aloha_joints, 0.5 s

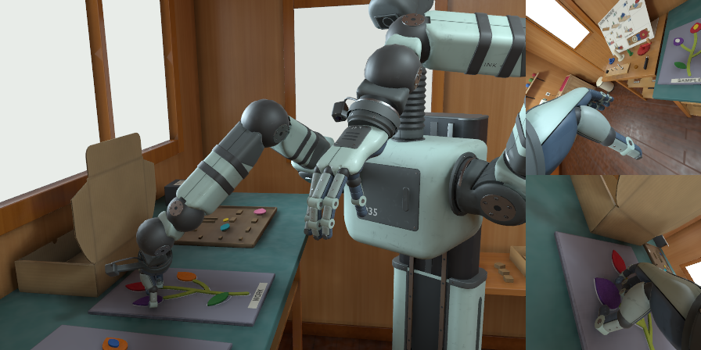R joints 122 -16 -18 88 17 -51 103, 498 -331 8, -1 -2 -100, -42 -91 2, 29, tips 12 10 91, 13 68 92, 6 36 57, -8 34 51. L joints 153 30 59 100 70 -19 -23, 504 166 291, 0 0 -100, -100 0 0, 81, tips 13 10 103, 18 -89 104, 3 -89 105, -11 -90 102. Torso joints 679. Base. Camera 971 526 475, -67 -71 -21, -72 69 -3
[2.675, 0.530, 1.036, 1.752, 1.214, -0.332, -0.395, 1.00, 0.013, 0.010, 0.103, 0.018, -0.089, 0.104, 0.003, -0.089, 0.105, -0.011, -0.090, 0.102, 2.123, -0.280, -0.312, 1.541, 0.299, -0.894, 1.806, 0.37, 0.012, 0.010, 0.091, 0.013, 0.068, 0.092, 0.006, 0.036, 0.057, -0.008, 0.034, 0.051, 0.679, 0.000, 0.000, 0.000]

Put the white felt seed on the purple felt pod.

[2.676, 0.531, 1.036, 1.754, 1.215, -0.332, -0.394, 1.00, 0.013, 0.010, 0.103, 0.018, -0.089, 0.104, 0.003, -0.089, 0.105, -0.011, -0.090, 0.102, 2.197, -0.290, -0.304, 1.621, 0.297, -0.882, 1.793, 0.37, 0.012, 0.010, 0.091, 0.012, 0.069, 0.092, 0.006, 0.036, 0.061, -0.008, 0.034, 0.056, 0.679, 0.000, 0.000, 0.001]
